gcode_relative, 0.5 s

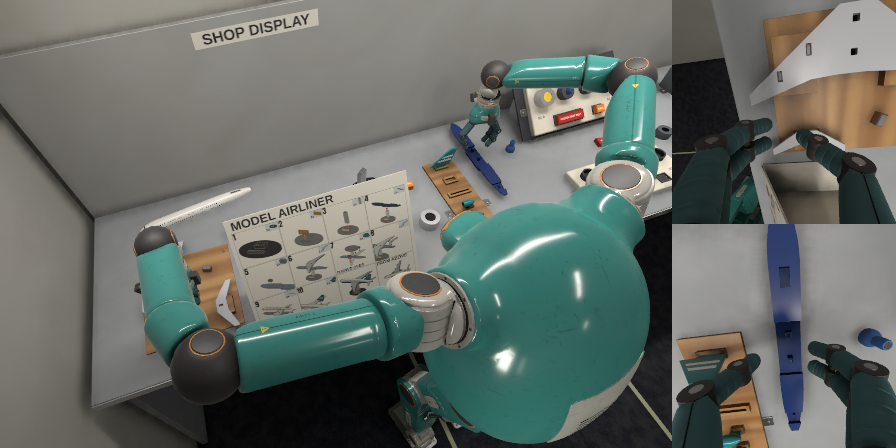R 476 -352 71, -1 -3 -100, -24 -97 3, 52, tips 0 -35 145, 12 34 147, -12 34 147. L 359 575 101, -5 2 -100, 94 -33 -6, 25, tips 0 22 145, 12 -21 147, -12 -21 147. Base. Camera -156 474 930, 54 -28 -80, -49 -87 -3

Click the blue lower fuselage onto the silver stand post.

T1 G91 G1 X-11.6 Y-6.7 Z-7.1 A0.1 B-0.2 C1.9 S51.3
T2 G91 G1 X0.0 Y0.0 Z0.0 A0.0 B0.0 C0.0 S25.4
